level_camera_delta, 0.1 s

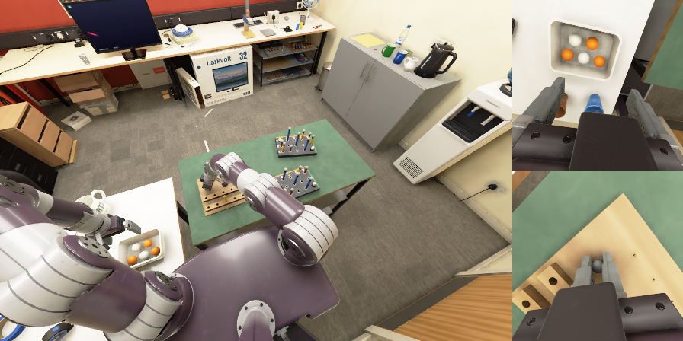R -281 913 488, -31 95 5, 15 -1 99, 17. L -513 711 168, 0 100 0, 92 0 38, 94. Base. Camera 1701, 0 83 55, 100 0 0

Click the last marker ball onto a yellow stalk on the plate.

R501486500500500500483 L500500500 B500500500
